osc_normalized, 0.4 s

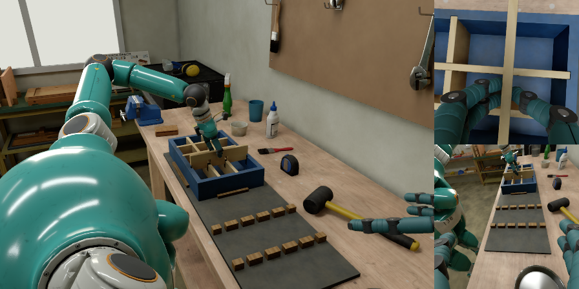R 461 -241 305, -17 87 -46, 99 13 -11, 126, tips 0 -75 146, 12 74 147, -12 74 147. L 435 419 119, 34 6 -94, 2 -100 -6, 5, tips 0 12 144, 12 -10 146, -12 -10 146. Base. Camera 45 -535 637, 34 84 -43, 92 -38 -1

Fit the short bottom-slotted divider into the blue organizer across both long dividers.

[0.000, 0.000, 0.000, 0.000, 0.000, 0.000, -1.00, 0.000, 0.000, 0.000, 0.000, 0.000, 0.000, 0.000, 0.000, 0.000, 0.002, 0.000, -0.048, 0.000, 0.000, 0.000, 1.00, 0.000, 0.000, 0.000, 0.000, 0.008, -0.002, 0.000, 0.007, -0.001, 0.000, 0.000, 0.000]
